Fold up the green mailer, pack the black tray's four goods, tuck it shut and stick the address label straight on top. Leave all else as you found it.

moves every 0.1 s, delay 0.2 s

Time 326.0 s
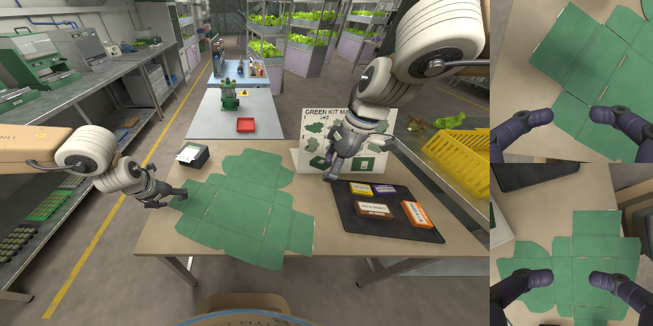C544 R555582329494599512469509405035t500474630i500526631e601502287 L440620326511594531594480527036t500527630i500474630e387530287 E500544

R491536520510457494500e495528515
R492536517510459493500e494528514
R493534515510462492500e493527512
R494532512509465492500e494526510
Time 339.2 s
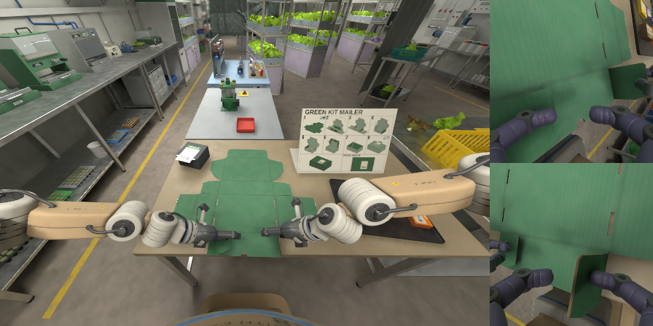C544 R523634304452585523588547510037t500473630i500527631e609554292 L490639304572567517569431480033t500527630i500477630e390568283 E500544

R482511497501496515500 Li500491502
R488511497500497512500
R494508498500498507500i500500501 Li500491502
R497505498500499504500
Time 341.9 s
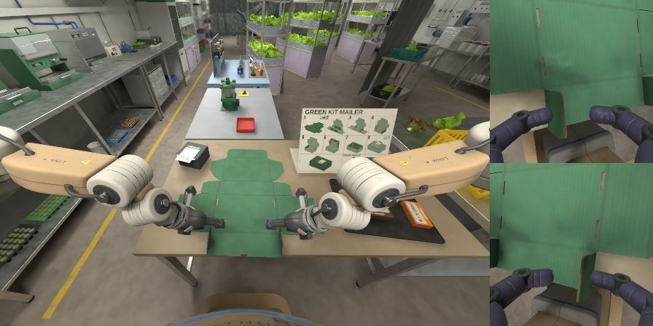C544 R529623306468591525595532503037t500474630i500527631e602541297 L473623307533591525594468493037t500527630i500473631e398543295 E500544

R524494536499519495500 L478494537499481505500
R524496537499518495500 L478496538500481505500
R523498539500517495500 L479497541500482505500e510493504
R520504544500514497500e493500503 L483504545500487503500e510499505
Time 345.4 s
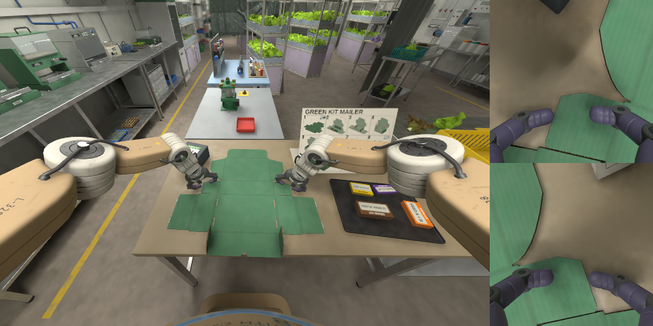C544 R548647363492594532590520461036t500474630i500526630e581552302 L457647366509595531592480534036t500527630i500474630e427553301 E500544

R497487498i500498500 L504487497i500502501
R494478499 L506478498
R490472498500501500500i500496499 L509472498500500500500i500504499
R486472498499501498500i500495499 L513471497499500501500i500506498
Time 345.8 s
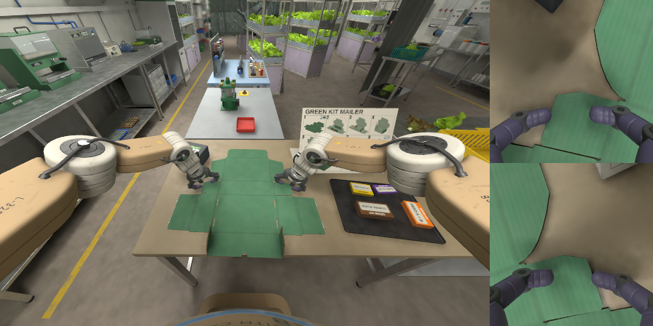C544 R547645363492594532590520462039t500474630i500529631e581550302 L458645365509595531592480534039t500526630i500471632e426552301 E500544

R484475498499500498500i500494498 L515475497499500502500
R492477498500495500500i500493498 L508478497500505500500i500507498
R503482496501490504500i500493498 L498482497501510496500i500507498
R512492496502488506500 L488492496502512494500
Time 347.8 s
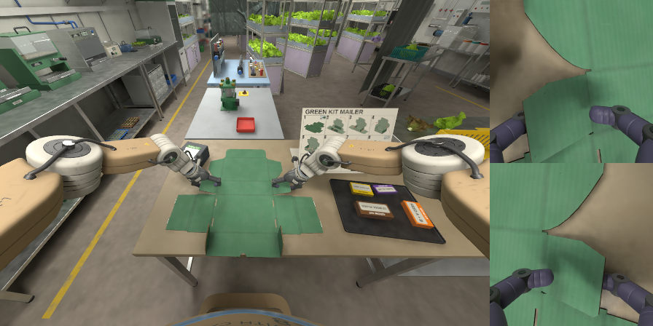C544 R540645360472593525596528505035t500474630i500525631e585550301 L464645362529593524596472490036t500527630i500474630e422552301 E500544

R495501498500504485500 L504487498500498509500
R499500497500503491500 L511479498500500501500
L517476497500503490500
L522477496500504482500
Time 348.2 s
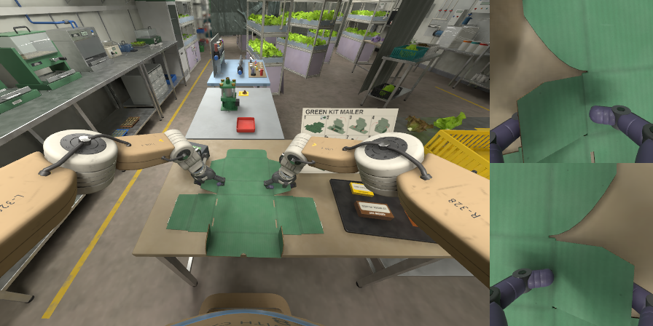C544 R537647361497597526600504498035t500474629i500526631e565551302 L466643362519595525598482493037t500527630i500473631e429549302 E500544

R501500498500500499500 L525482496499505481500i500502500
Rt500498502 L526489496499505482500
L527495497499505482500i500503499
L527501497500505482500
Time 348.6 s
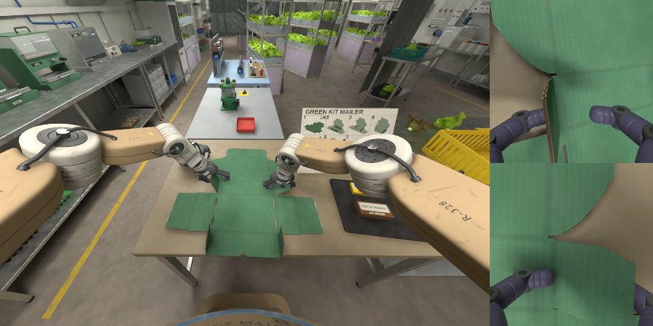C544 R537647361500597526600501497035t500475629i500526631e562552301 L475635362537590523593464488037t500527630i500473631e422547302 E500544

L525507497500504483500i500503499
Rt500497502 L522511495500504484500
L518511495500503486500
L512510495500503489500
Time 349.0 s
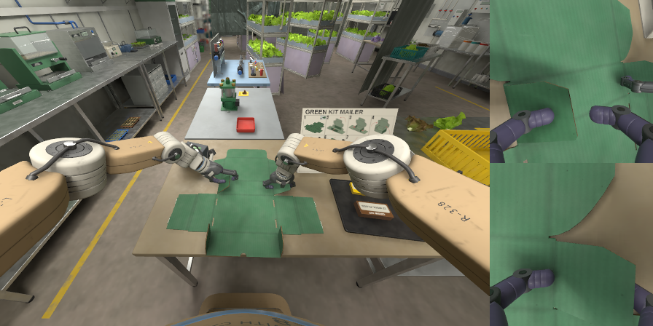C544 R537647361500597526600500497035t500475629i500526631e561552301 L486635361559578519580443482035t500527630i500475630e422554301 E500544

R502499497500500501500 L506508497500502493500
R506490497500498507500 L502504498500501496500
R507480496500496514500t500497502 Li500498501
R500472498501495519500t500500501 Li500496502
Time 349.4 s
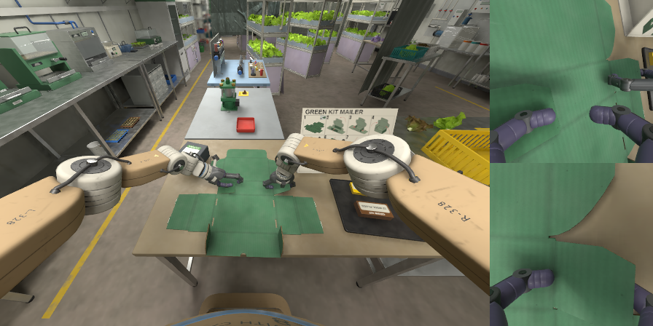C544 R537647361500597526600501497035t500474630i500526631e562552302 L491639361571568516570432479033t500527630i500477630e426563299 E500544

R488472498501495520500t500501499 Li500495503
R479475498500495520500 Li500494503
R475481499500495520500t500501499i500499499 Li500493503
R474489499501495519500 Li500492503
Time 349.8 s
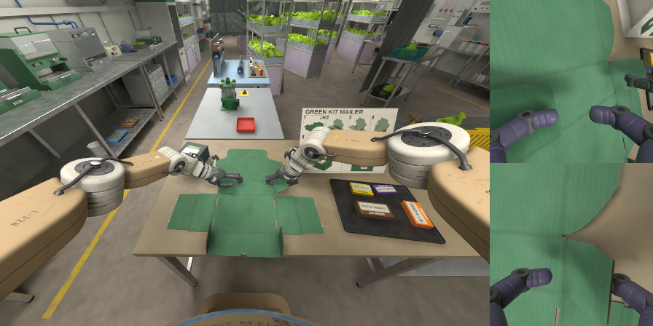C544 R535639361477594526597523504038t500472631i500527631e580546303 L491639361572568516569431479031t500526630i500479629e427563299 E500544

R473495499501495518500i500498499
R474502498500495517500 Li500491503
R475506498500495517500 Li500491503
R479510497501496516500i500498499 Li500490503
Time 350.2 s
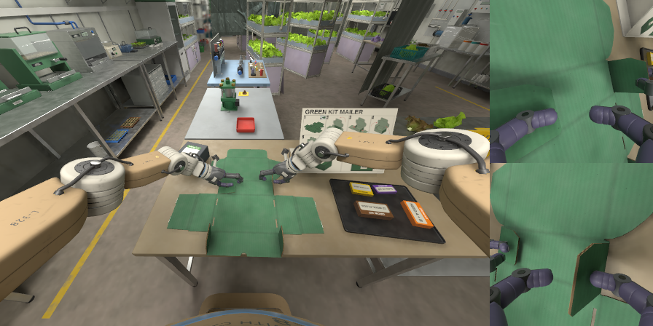C544 R524634361452584524588547510037t500473630i500527631e586549301 L491639361572568516569431479032t500527630i500478630e427563299 E500544

R481511497501497515500i500498499
R488511497501498511500 Li500490503
R494508497501498507500i500499500 Li500490503
Li500489503
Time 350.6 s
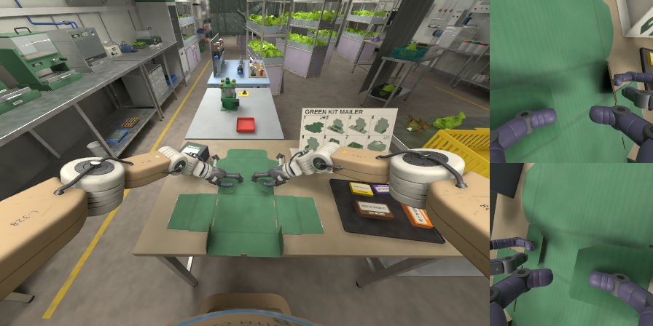C544 R515637360433572521574565515035t500473630i500525630e584559300 L492639361572568516569431479033t500527630i500477630e427563299 E500544

R499501498i500500501
Ri500502502 Li500489503
hold
Ri500503502
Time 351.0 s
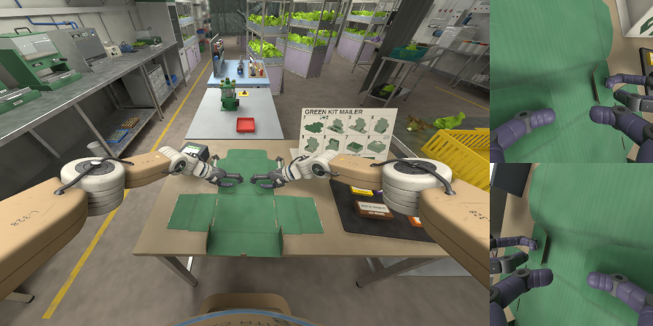C544 R513639360429567520570569517033t500473630i500523629e583562299 L492639361572568516569431479034t500527630i500476630e427563299 E500544

Ri500503502 Li500489503
Ri500504502
hold
Ri500504502
Ri500504502
Li500489503
Ri500505502
R500500498 L497502497499499500500
R503493500499502495500 L493495499500498506500
R509486501499504488500i500505502 L487487500500496512500
R517478500500504484500 L481479500500495515500
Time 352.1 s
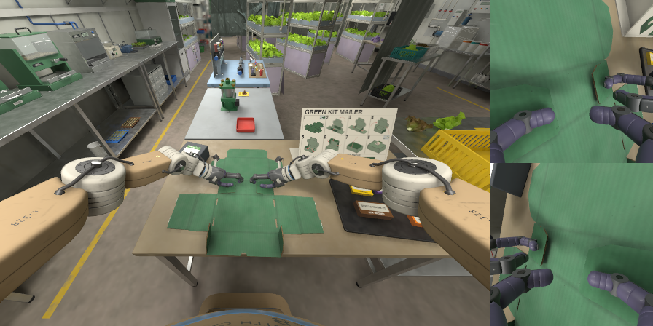C544 R513639360429568520570569517035t500473630i500525631e583562299 L492639361572568516570431479035t500527630i500475631e427563299 E500544

R522476498499504484500 L477476498500495516500i500498500
R522482496498504483500i500499499 L478482497499496517500i500506498
R520490494496504483500i500497498 L480490495498496517500i500508497
R516496492495504484500 L484496494497497517500i500508498
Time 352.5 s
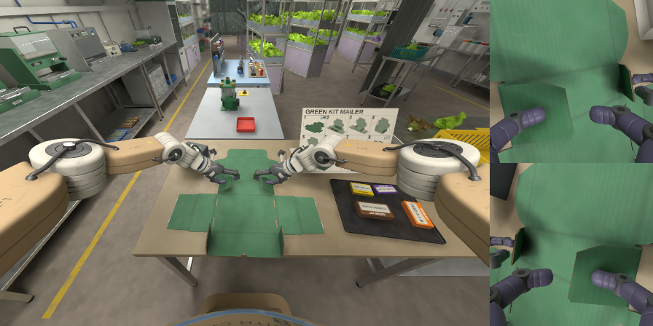C544 R520632360444580523583554512039t500473630i500529633e587551300 L485633361556580520583446484045t500527630i500465634e421552301 E500544

R514499492495504484500 L485499493496497517500i500505499
R511501491495503483500 L488501491496497517500
R510502490495503483500 L489502490496497517500
R509502489495503483500 L489502490496497517500
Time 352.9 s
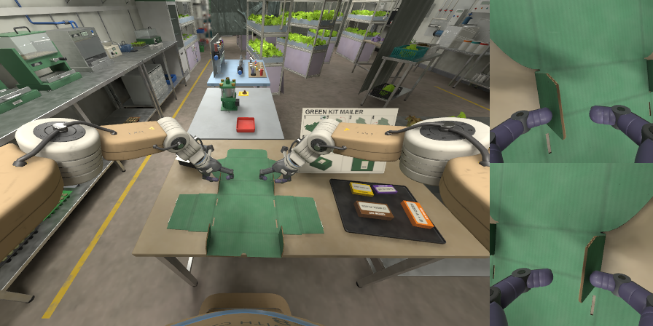C544 R527631358465591521594535505037t500473630i500527631e582543302 L477631359535592519593466490037t500527630i500473631e425544302 E500544

R509502490495503484500 L490502491496497516500
R506501493497502490500 L494500494498498510500
L498499496499499504500
R501499498500500499500
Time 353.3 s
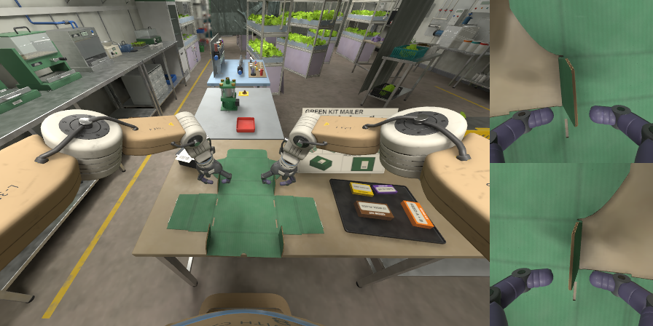C544 R532632355488598515599512499037t500473630i500526631e570540303 L472633356513598514599488495036t500527630i500474631e437541302 E500544

L500499497
hold
hold
hold
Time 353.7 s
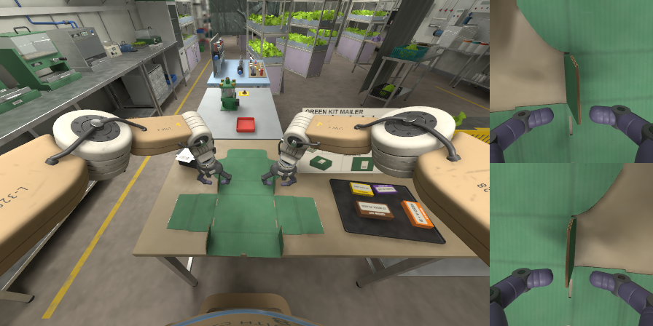C544 R533633354491599514600509498037t500473630i500526631e568540303 L472633356509599514600491496036t500527630i500474631e439541302 E500544

hold
R501498497 L499498497
hold
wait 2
R499499498t500504500i500495500 Lt500496500i500506500
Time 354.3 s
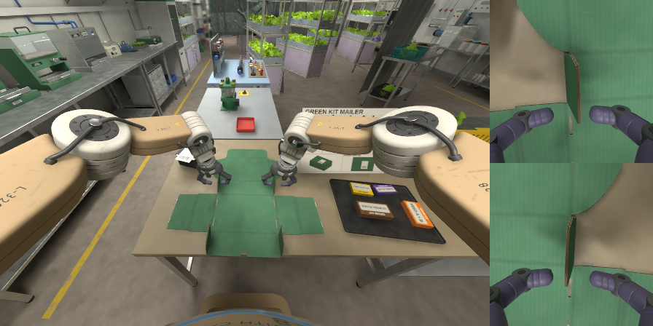C544 R533633354491599514600509498037t500473630i500526631e568540303 L472633356509599514600491496036t500527630i500474631e439541302 E500544

R498499498 L499499498
R498499498t500504500i500495500
Rt500503500i500495500 Lt500497500i500506500
R500499498i500495500 L499499497i500506500
Rt500503500i500495500 Lt500497500i500506500
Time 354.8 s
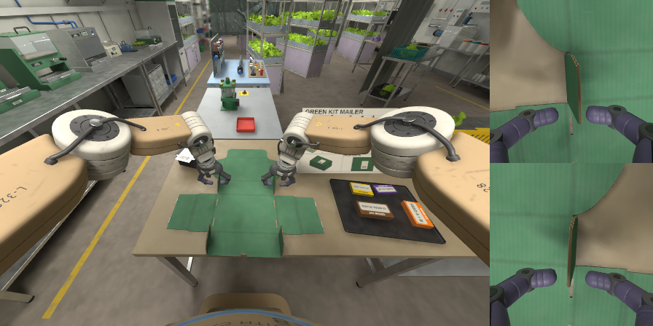C544 R532633354491599514600509498028t500477631i500522631e568540303 L471633356509599513600491496027t500523630i500479631e439541302 E500544

Rt500503500i500495500 Lt500497500i500506500
Rt500504499i500495500 Lt500496500i500506500
Rt500504499i500495500 Lt500496500i500506500
Rt500504500i500495500 Lt500496499i500506499
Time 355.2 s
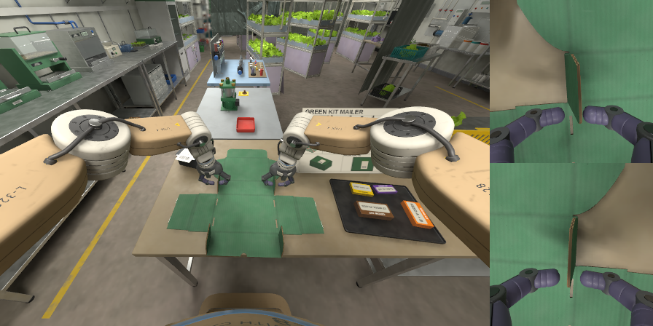C544 R532633354491599514600509498019t500480631i500516631e568540303 L471633356509599513600491496017t500519630i500486631e438541302 E500544

Rt500503500i500495500 Lt500496499i500506499
Rt500504500i500495500 Lt500496500i500506500
Rt500504500i500495500 Lt500496500i500504500
Rt500504500i500495500 Lt500496500
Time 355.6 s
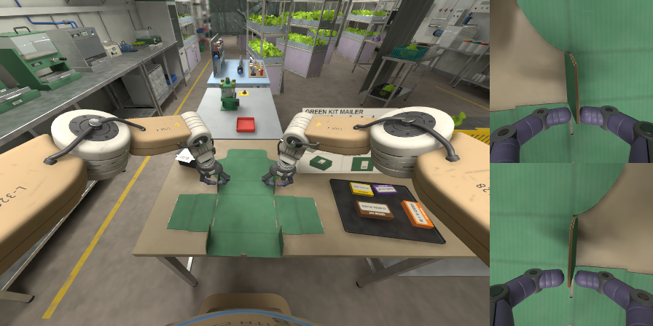C544 R532633354491599514600509498009t500485630i500510631e568540303 L471633356509599513600491496005t500515630i500493631e438541302 E500544

Rt500504500i500496500 Lt500500499i500501499
Rt500504500 Lt500496497i500508494
Rt500502498i500496497 Lt500492494i500515489
Rt500505495i500489492 Lt500488493i500519486
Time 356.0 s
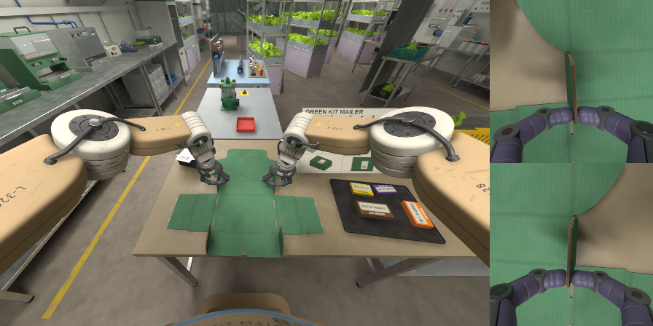C544 R532633354491599514600509498001t500489630i500506631e567540303 L471633356509599513600491496001t500512630i500495631e438541302 E500544

Rt500510492i500482486
R500498498500499500500t500512492i500481486
Li500519487
R499498499500500500500i500481487
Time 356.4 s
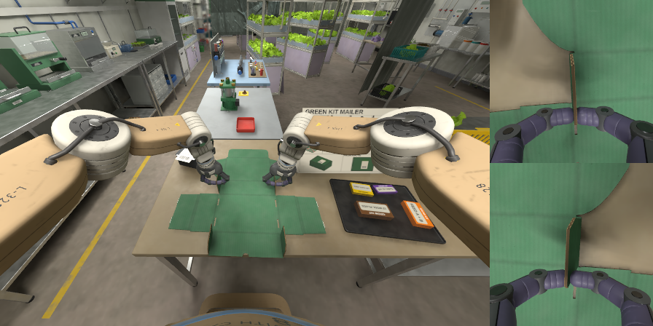C544 R532633354492599514600509498000t500490629i500506630e568540303 L471633356509599513600492496000t500511629i500496630e438541302 E500544

L500498498
hold
R500499497
R500501497502500500500 L500501497502500500500
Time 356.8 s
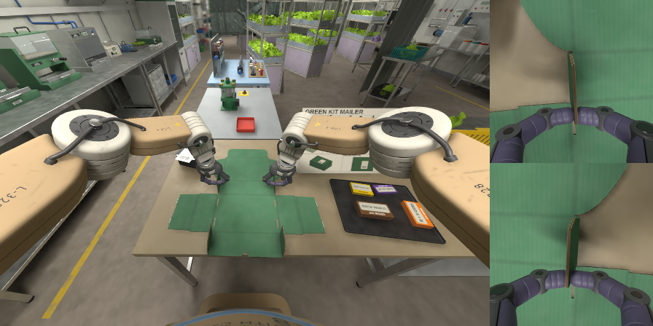C544 R532633354492599514600508499000t500490629i500506630e567540303 L471633356509599513600492496000t500511629i500496630e439541302 E500544

R500503497504500500500 L500503496504500500500
R500504497507500500500 L499504496507500499500
R500504496509500500500 L499505495509500499500
R500504493513500500500 L500505493513500500500
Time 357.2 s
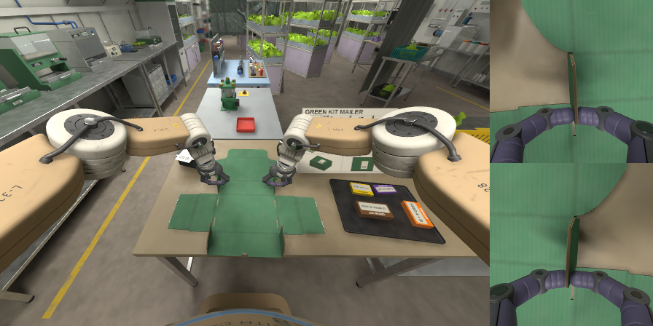C544 R532633354492598518600508499000t500490629i500506630e568540303 L471633356508598517600492496000t500511629i500496630e437541303 E500544

R500504490517500499500 L500505490517500500500
R500505488519500499500 L500504488519500500500
R500505487519501499500 L500505487519500500500
R500505487518501499500 L500505487518500500500
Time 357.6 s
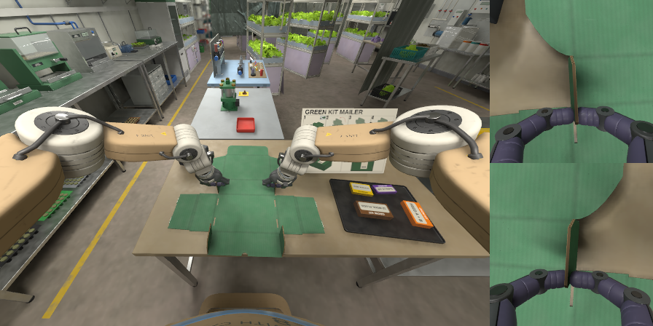C544 R532633353494593537600507501000t500490629i500505629e576539304 L471633355508592537600493495000t500511629i500496630e427540303 E500544

R500506486515500499500 L499506486515500500500
R500507485507500499500 L500506485507500500500
R500508484500501499500 L500507484499499501500
R500509484496501499500 L499508484493499502500
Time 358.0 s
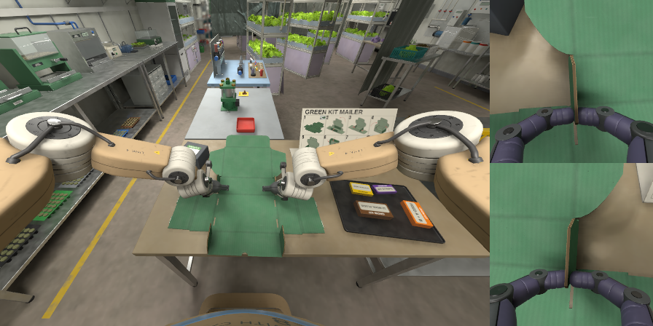C544 R532634349495582557600505501000t500490629i500505629e579542304 L471633351508582557600495494000t500511629i500496630e422542303 E500544

R499510484495501499500 L499509484490499502500
R500507488 L500507488492500501500
hold
R500502497
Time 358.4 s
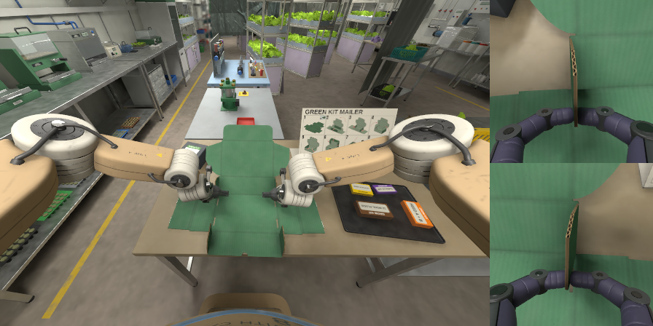C544 R532636343497584554600504500000t500490629i500505629e577543303 L471636345505586550600497496000t500511629i500496630e423543303 E500544

hold
R500502497t500508495i500486491 L500501497499500500500
R501504495t500503499i500495498 L501503496496500500500
R503506494t500499500i500501500 L503504493494500501500
R503508496t500497500i500503500 L502506492492500501500
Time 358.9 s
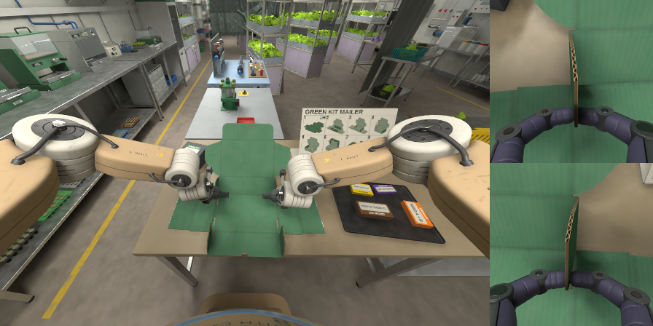C544 R532636343497584554600503499000t500490629i500505629e577543303 L471637344505587549600496496000t500511629i500496630e423543302 E500544

R503509500499499501500t500495500i500505500 L501507491492500501500
R503508503t500494501i500509501 L500511489491500501500
R503507504500498502500t500497501i500507501 L500514488490500502500
R501507503500498503500t500500501 L500516489492500502500
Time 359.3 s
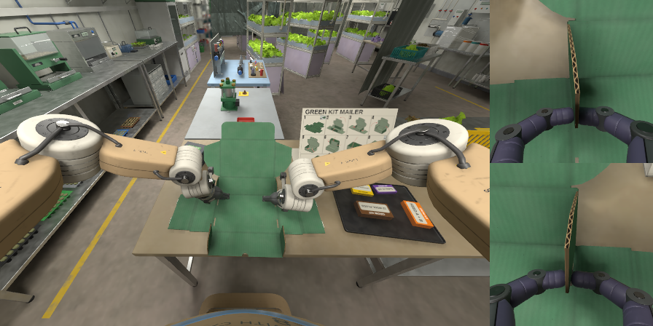C544 R532640342497585553600504500004t500487629i500508629e578545303 L471638342504591541600497496000t500511629i500496630e425543303 E500544

R501507503 L500515491495500501500
R502507503500499502500 L500514493498500501500
R501507503501499502500 L500513494499500501500
L500509495
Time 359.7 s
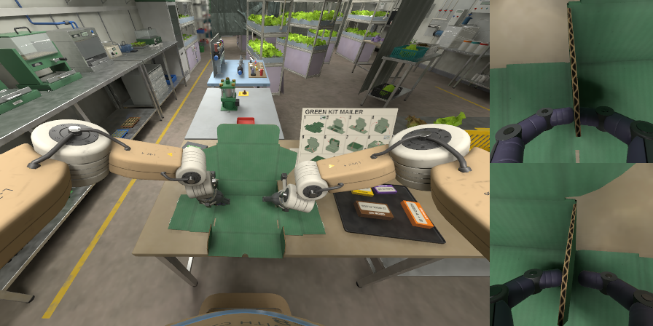C544 R533643343493585553600507502013t500485630i500515631e580547302 L471644338502595532600499497000t500511629i500496630e427546302 E500544

R500501499500499501500 L499505497
L499502498
R500499499500500500500
hold
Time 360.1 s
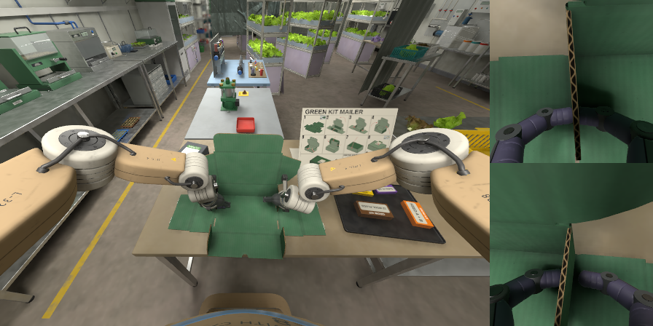C544 R533645344491584553600509503013t500485630i500515631e582549302 L472647337501595532600500497000t500511629i500496630e429548302 E500544

hold
R500498499
hold
hold
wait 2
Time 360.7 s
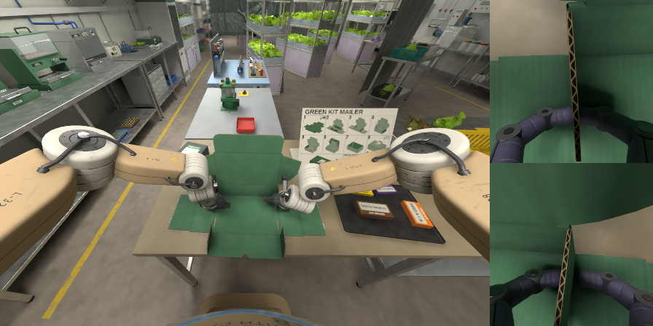C544 R533645345491584553600509503013t500485630i500515631e582549302 L472647337501595532600500497000t500511629i500496630e429548302 E500544

Rt500506500i500495500
hold
Ri500495500
R500498498t500504500i500495500
Rt500503500i500495500
R500498498500501500500t500504500i500498500
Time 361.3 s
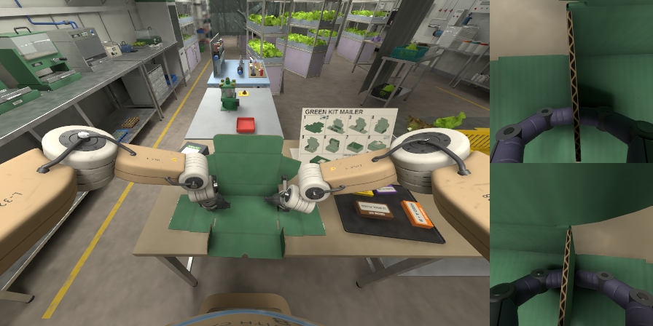C544 R533645345491584553600509503003t500491630i500510631e582549302 L472647337501595532600500497000t500511629i500496630e429548302 E500544

R501499498t500503497i500493496
Rt500507493i500487490
R501499498t500510490i500481485
R500498498t500510492i500482487 L499501498
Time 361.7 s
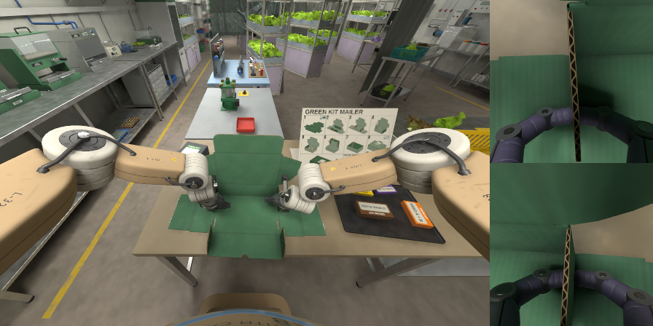C544 R534645344491584553600509502000t500493630i500508631e582549302 L472647337501595532600500497000t500511629i500497630e429548302 E500544

Rt500511493i500481488
hold
hold
R499501499 Lt500494497i500510493
R499504499 L499500498t500500499i500501500
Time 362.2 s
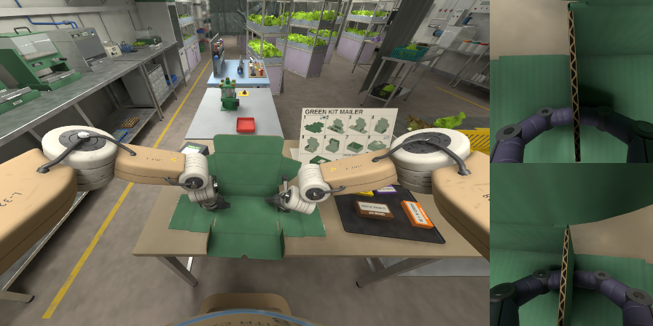C544 R534645344492585553600508502000t500493629i500508630e582549302 L472647337501595532600500497000t500511629i500497630e429548302 E500544

R500504499 L499499498t500502500i500498500
Lt500504500i500496500
L499498500t500510500i500485500
L499496498t500516501i500479500
